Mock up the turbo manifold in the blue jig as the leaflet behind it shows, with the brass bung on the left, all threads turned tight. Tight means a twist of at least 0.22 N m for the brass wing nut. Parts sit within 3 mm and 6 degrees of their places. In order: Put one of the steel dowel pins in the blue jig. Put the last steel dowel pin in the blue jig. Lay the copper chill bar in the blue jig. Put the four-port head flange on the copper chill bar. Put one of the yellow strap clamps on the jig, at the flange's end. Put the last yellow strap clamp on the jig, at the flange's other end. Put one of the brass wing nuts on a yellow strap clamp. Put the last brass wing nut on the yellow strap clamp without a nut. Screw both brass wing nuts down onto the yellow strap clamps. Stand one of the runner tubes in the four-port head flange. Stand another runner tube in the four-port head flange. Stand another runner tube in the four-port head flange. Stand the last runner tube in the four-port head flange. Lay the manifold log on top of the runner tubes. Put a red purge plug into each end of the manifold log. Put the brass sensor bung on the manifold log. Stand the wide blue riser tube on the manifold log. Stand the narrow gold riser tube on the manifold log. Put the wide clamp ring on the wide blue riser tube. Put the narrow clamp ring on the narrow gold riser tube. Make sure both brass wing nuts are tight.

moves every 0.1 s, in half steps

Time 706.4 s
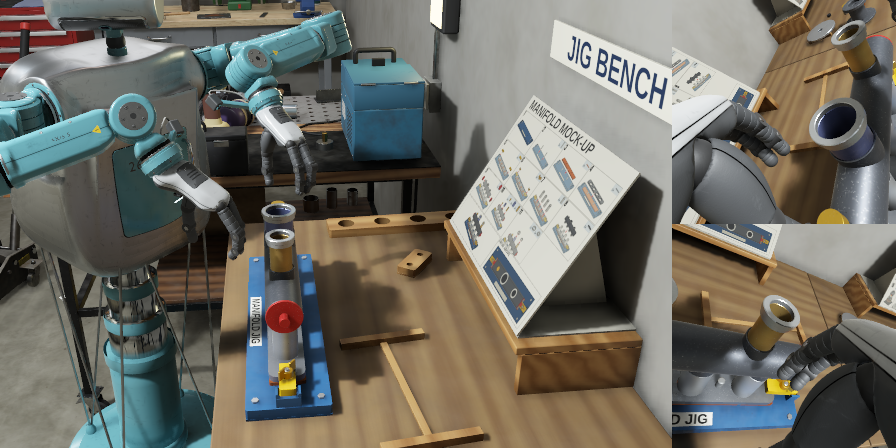C525 R453619497504599514587504451070t515504624i521589626m504589625e362590477 L476618551500599488424508565070t515495625i521411625m504411625e494568635

R541422451513514497500e534472504 L498554589496470503500
R553450435513514496500e542484506 L499566578496470503500
R561474424513514496500e546490507 L500578567495470504500
R567494417513514496500 L500588554495470504500
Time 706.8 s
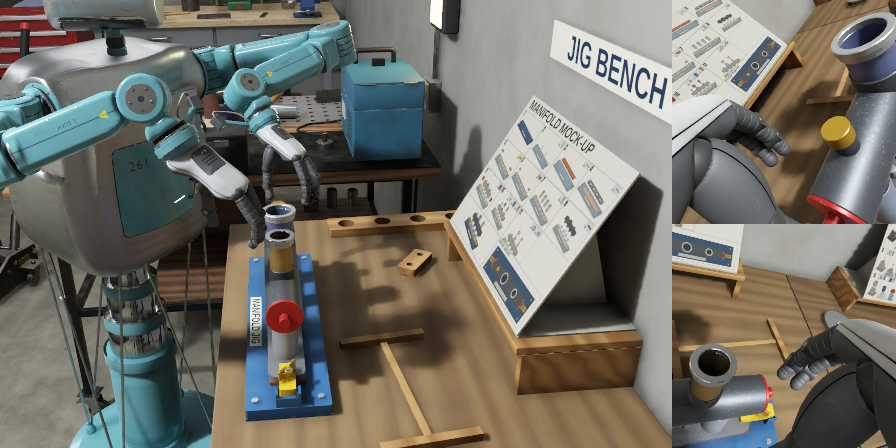C525 R465609483508597524582507443070t515504624i521589626m504589625e370585478 L476633566501599484412508546070t515495625i521411625m504411625e498574643

R569506418513514497500 L500594540495470504500
R564528423513514497500 L501600525495470504500e506564480
R556552430512514495500 L499598515495472504500e500564473
R541578447512514495500 L499584506496480503500e497560476
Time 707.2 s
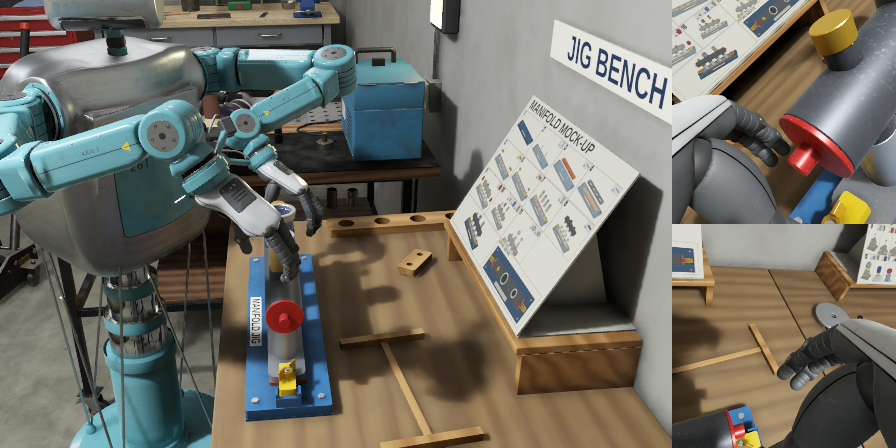C525 R477616468513594533576512436070t515504624i521589626m504589625e383587482 L476653571501598480404507527070t515495625i521411625m504411625e499588640

R527594464511516496500 L499564502497488501500e496546482
R517604475511516496500 L500536500
R512606481513514496500 L500512500500498500500
R510606485513514496500
